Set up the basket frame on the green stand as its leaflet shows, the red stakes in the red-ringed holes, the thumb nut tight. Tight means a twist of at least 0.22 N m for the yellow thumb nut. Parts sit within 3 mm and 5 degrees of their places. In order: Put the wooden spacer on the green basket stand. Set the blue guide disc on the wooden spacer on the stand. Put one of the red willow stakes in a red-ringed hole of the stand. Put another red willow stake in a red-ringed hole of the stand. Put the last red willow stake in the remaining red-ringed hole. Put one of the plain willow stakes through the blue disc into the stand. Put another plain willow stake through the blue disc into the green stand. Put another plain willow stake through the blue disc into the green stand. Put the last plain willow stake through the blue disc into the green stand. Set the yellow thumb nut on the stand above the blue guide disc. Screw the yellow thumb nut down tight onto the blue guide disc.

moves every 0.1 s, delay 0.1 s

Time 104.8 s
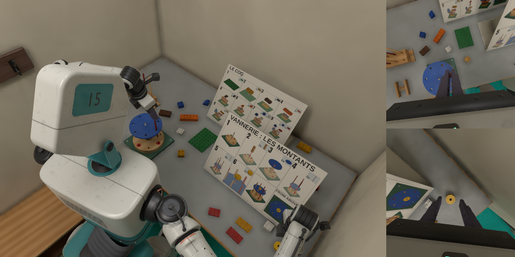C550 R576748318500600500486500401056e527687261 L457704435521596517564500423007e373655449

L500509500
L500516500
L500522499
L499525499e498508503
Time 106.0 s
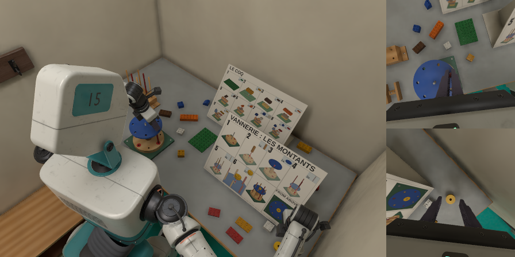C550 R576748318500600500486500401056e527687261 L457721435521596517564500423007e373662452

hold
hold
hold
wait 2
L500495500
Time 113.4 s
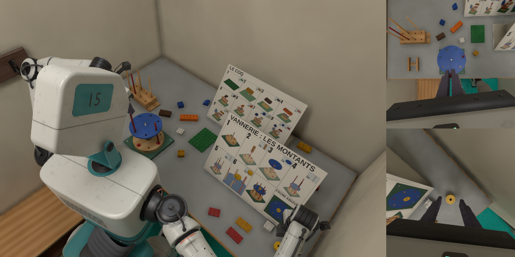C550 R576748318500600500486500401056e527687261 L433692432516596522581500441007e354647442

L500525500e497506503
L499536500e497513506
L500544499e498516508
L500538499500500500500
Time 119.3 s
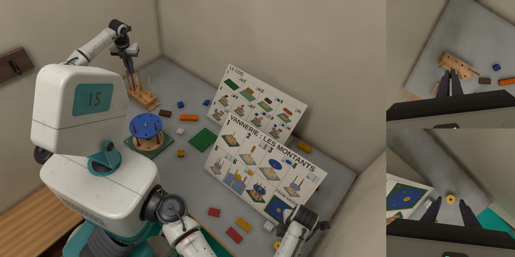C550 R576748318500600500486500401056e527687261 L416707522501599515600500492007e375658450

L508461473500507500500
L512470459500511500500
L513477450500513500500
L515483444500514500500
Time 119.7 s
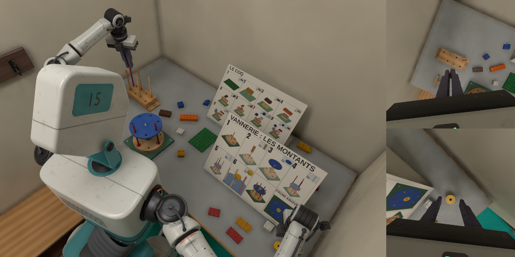C550 R576748318500600500486500401056e527687261 L420691508503599516598501479007e371649446

L516488441500514500500
L517490440499513499500e480489489
L517491440498512499500e486489489
L517491440499512499500
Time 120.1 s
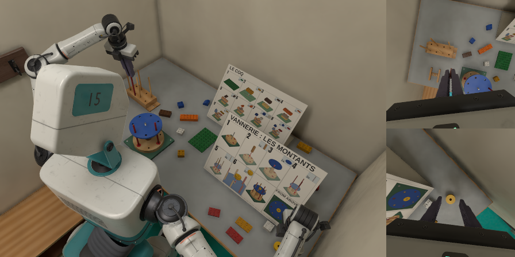C550 R576748318500600500486500401056e527687261 L427686483506598517591501460007e359644441

L516492444499510500500
L514492449499507500500
L510493462498504500500
L507494476
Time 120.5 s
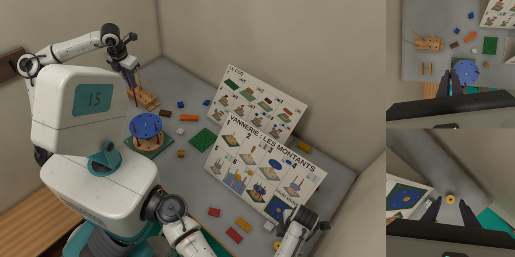C550 R576748318500600500486500401056e527687261 L433682460509598516585501448007e357640438

L504497488
hold
hold
hold
hold
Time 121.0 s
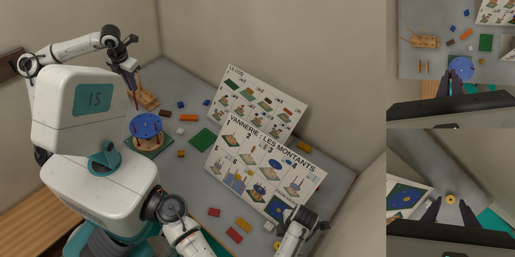C550 R576748318500600500486500401056e527687261 L435680455509599514585500447007e358638437

L500510501e496501500
L500519501501500499500
L501522501
L501522501
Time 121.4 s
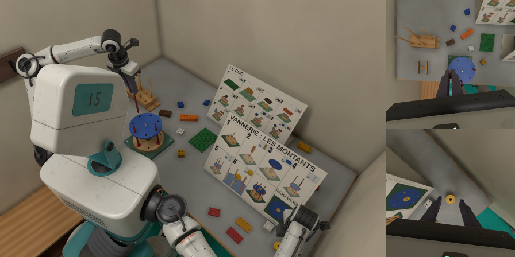C550 R576748318500600500486500401056e527687261 L435686455510598515585500447007e356639437

L501518501
L500514500
L500517499
L500525500
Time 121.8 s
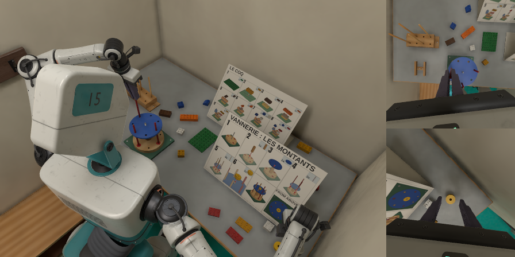C550 R576748318500600500486500401056e527687261 L435693456510598515585500447007e355642439

L500537500e495510505
L499544500e495512506
L499538499
L500528500
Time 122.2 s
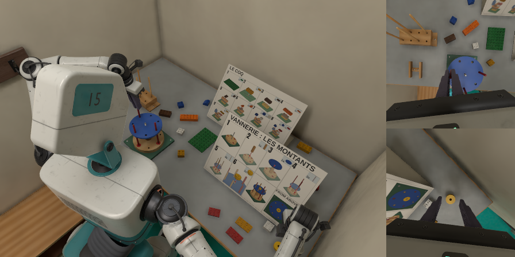C550 R576748318500600500486500401056e527687261 L435710455509598515585500447007e353646441

L500520500
L500516500
L500515500
L500513500
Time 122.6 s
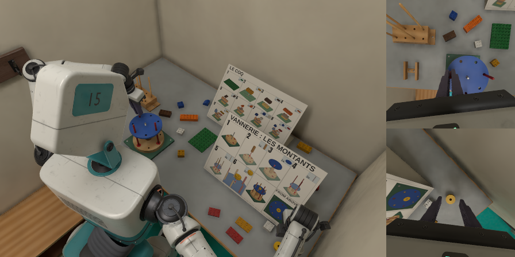C550 R576748318500600500486500401056e527687261 L435719455510598515585500447007e353650444

L500508499
hold
hold
L500500500500500500518
hold
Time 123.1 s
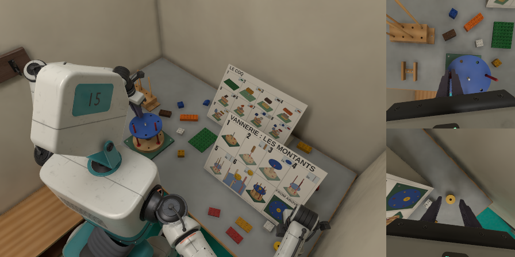C550 R576748318500600500486500401056e527687261 L435721455510598515585500447007e353652444

hold
hold
hold
hold
L500498500
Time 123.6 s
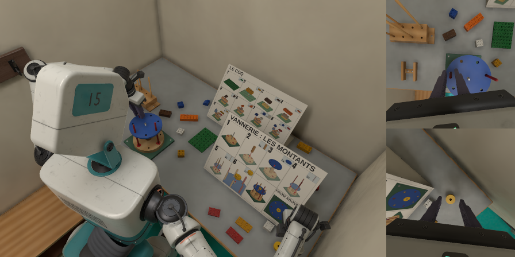C550 R576748318500600500486500401056e527687261 L435721455510598515585500447025e353652444

L500492501
L500483501
L500469500e500487493
L501457502e502482490
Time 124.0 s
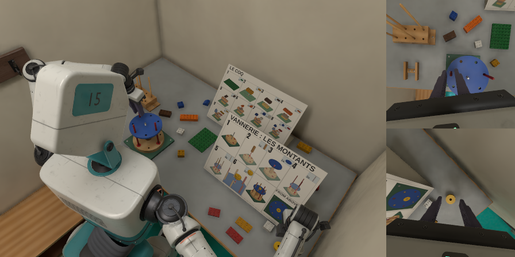C550 R576748318500600500486500401056e527687261 L435716456510598515585500447025e353651444

L502454512500498500500
L502459526500495500500
L503471543500493500500
L505483555501491500500
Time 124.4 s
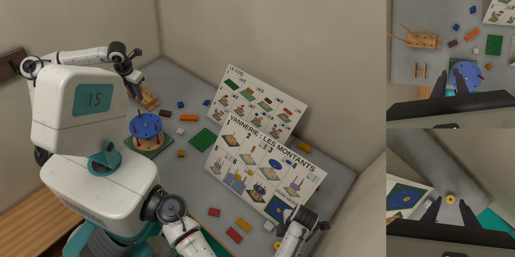C550 R576748318500600500486500401056e527687261 L435697464509598516587499452025e355645441

L505495562501489500500e527501507
L505503564501488500500e530504507
L505511564502489500500e533509509
L505517562502489500500
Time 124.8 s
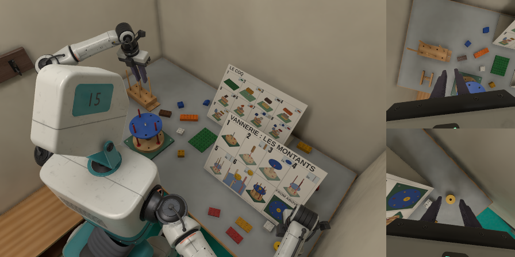C550 R576748318500600500486500401056e527687261 L438695490507598516594499466025e367645444

L504522558502490500500
L503528551503491501500
L502532534503494501500
L502533517502497500500
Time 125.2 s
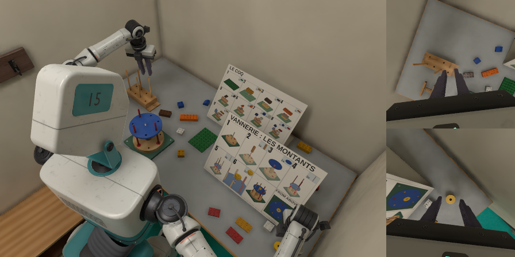C550 R576748318500600500486500401056e527687261 L439705513504598518598500480025e384653448

L500532507
L500531502
L500527500
L500519500
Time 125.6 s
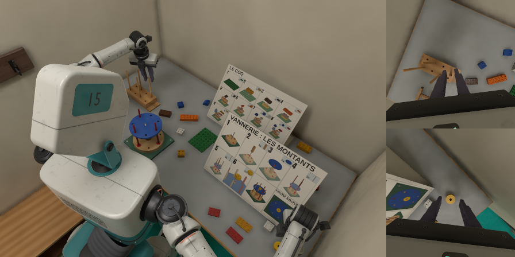C550 R576748318500600500486500401056e527687261 L440719515503598520598500481025e384660450

L500510500
hold
hold
L500500500
L500500500500500500475
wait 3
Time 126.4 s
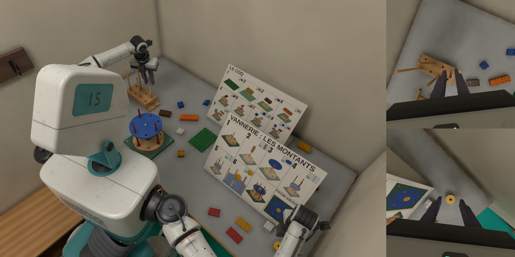C550 R576748318500600500486500401056e527687261 L440723515503598520598500481025e382662451

hold
hold
L500499500
L500492500
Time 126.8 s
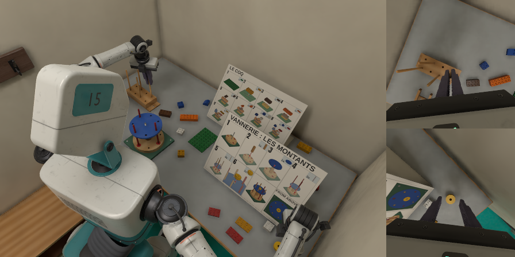C550 R576748318500600500486500401056e527687261 L440723515503598520598500481007e382662451

L500483500
L500467501
L501455500
L501452493500502500500
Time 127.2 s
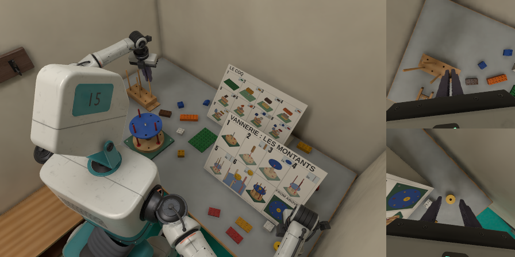C550 R576748318500600500486500401056e527687261 L440718515504598520598500481007e384659450

L502456482501505501500
L502463467501510501500e480474490
L503471452500514500500e467475490
L504479443499516499500
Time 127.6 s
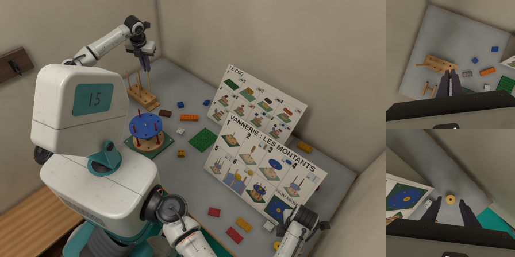C550 R576748318500600500486500401056e527687261 L441696508505598521596501473007e383649446

L504484438499516500500
L504487436499516500500
L505490435499517500500
L505492435499516500500e482491491
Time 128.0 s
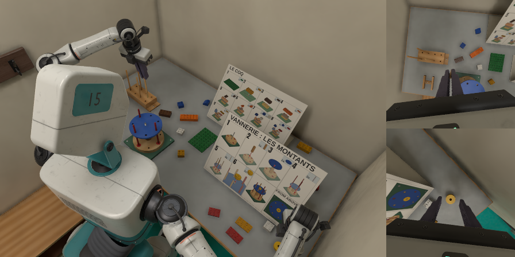C550 R576748318500600500486500401056e527687261 L442688481510597520587501451007e368643442

L505493435498515500500e486490490
L505493435498514500500e491490491
L505493436499514500500e495490491
L504493440499512500500e498490491
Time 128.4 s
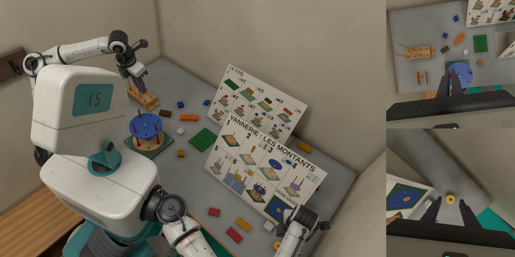C550 R576748318500600500486500401056e527687261 L444684453515597517574501432007e362638438

L504493446499509500500e501490491
L503494460498505500500e503491492
L502496474498502500500
L501498487
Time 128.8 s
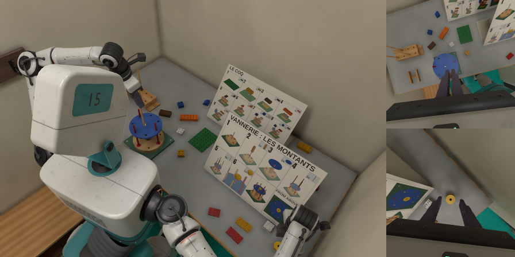C550 R576748318500600500486500401056e527687261 L445681433517597516564501423007e362633433

hold
hold
hold
hold
L501510501
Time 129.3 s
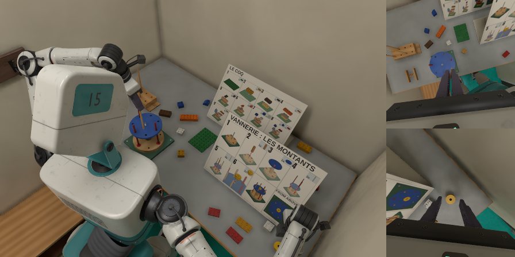C550 R576748318500600500486500401056e527687261 L445680428517598514563500423007e362633433

L501519501500500499500
L501523501
L500521501
L500517501
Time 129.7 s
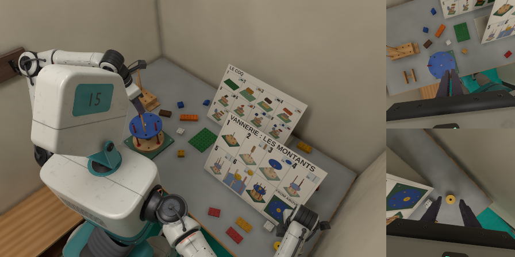C550 R576748318500600500486500401056e527687261 L446687428518597514563500423007e362635435

L500514501
L500518500e498502502
L500525499
L500536499
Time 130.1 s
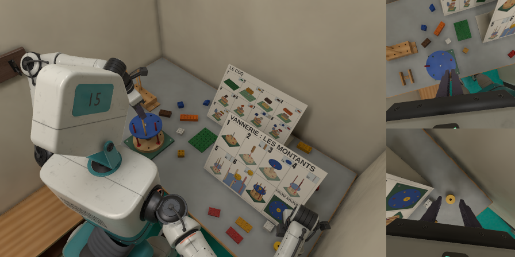C550 R576748318500600500486500401056e527687261 L446695428518597514563499423007e361637437

L500544500
L500538500e502510508
L500528500e501506504
L500520499
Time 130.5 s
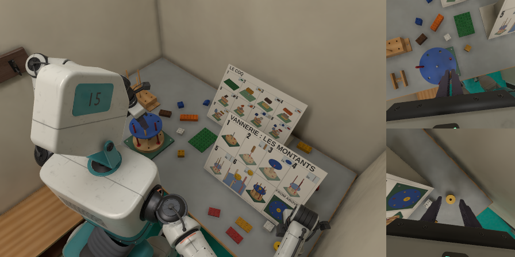C550 R576748318500600500486500401056e527687261 L446711428518597514563500423007e362642440

L500516500
L500514500
L500513500
L500508500
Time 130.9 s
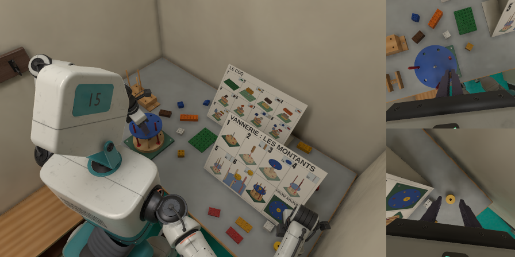C550 R576748318500600500486500401056e527687261 L446719428518597514563500423007e363644442

L500503500
hold
hold
L500500500500500500517
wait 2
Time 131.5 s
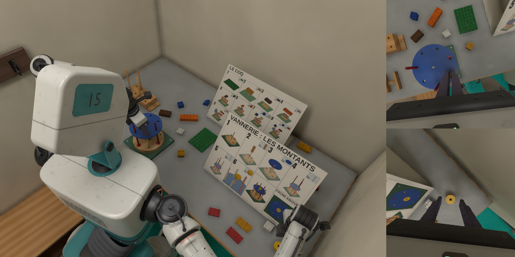C550 R576748318500600500486500401056e527687261 L446721428518597514563500423007e363645442

hold
hold
hold
L500496500
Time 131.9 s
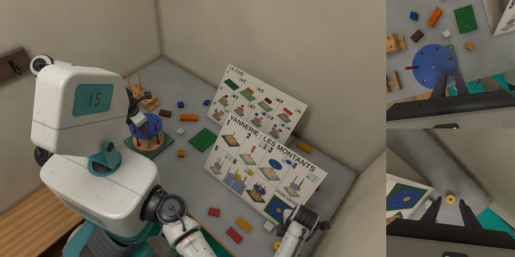C550 R576748318500600500486500401056e527687261 L446721428518597514563500423024e363645442

L500489500
L500477500
L500465500e495488491
L498463507500499500500e493489491
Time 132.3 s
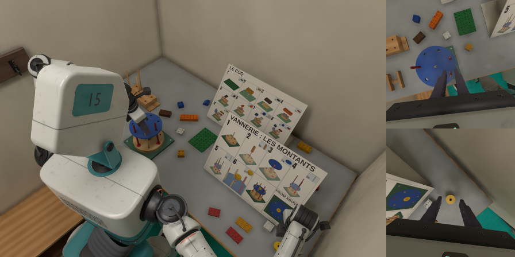C550 R576748318500600500486500401056e527687261 L446714428518597514563499423024e362643441

L496471517500497500500
L492480532499493501500
L488486547499490501500
L485490557499488501500
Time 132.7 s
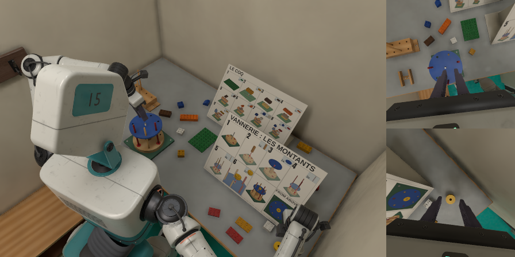C550 R576748318500600500486500401056e527687261 L443702438516598514569499427024e359641439

L484493562500487502500e494507503
L485496563500487502500e499505503
L485498562500487501500e502506505
L484501562500487501500e506507506
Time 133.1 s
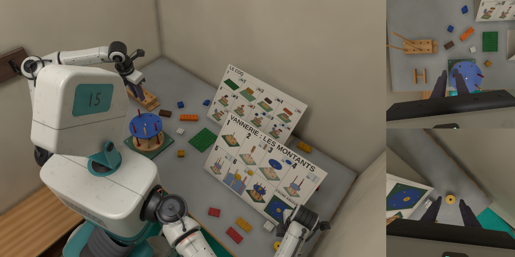C550 R576748318500600500486500401056e527687261 L437699465512598515581499442024e356645441

L484502563500487501500e511507507
L485504563500487501500e516507508
L485507563500486501500
L485511560500487501500
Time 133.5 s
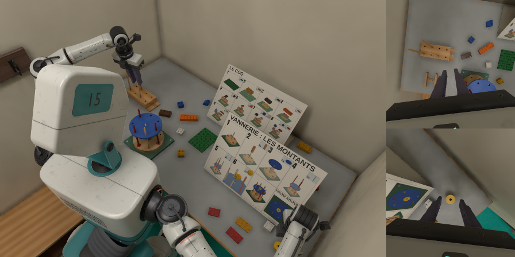C550 R576748318500600500486500401056e527687261 L430700492508599515591499459024e360648444

L487515555500488501500
L490520543501491501500
L495525525501495501500
L498529511
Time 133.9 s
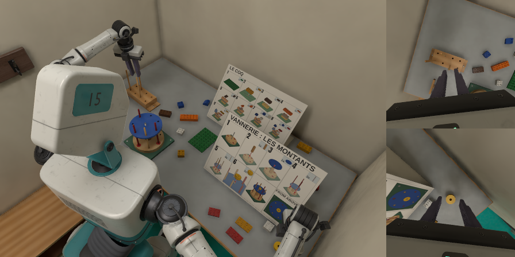C550 R576748318500600500486500401056e527687261 L424708513504599514596500474024e371655449

L500531503
L501528501
L501523500
L501514500
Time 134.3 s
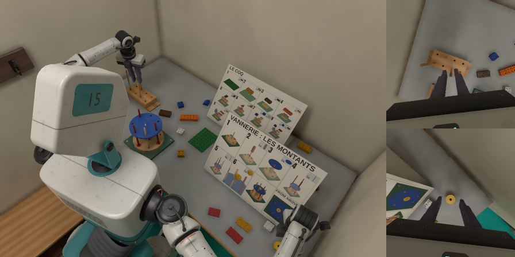C550 R576748318500600500486500401056e527687261 L424719514503599514597500474024e370660451

L500506499
hold
hold
hold
L500500500500499499476
